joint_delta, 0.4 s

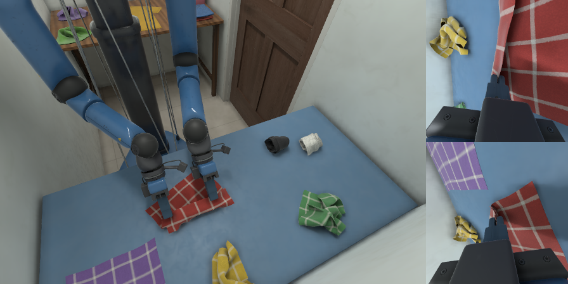R joints -36 4 83 -27 -53 132, 537 15 788, 67 4 -74, -74 -4 -67, 3. L joints -10 -8 96 -12 -48 -72, 529 169 787, 67 3 -74, -74 -4 -67, 2. Torso joints 699. Base. Camera 786 62 1444, -57 22 -79, 33 94 2

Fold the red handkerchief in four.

R503503552533433465503 L502504551517424479503 B500500500
